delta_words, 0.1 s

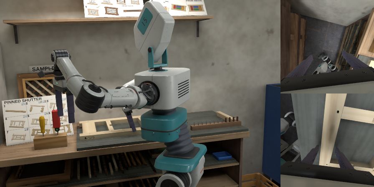R -69 561 1748, 26 96 6, -22 0 98, 70. L -337 314 1172, 0 100 0, -57 0 82, 128. Base. Camera 620, -1 19 98, 100 4 0

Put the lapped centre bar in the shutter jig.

R right 12 up 20 away 12 cw 2 close 22 B500500500
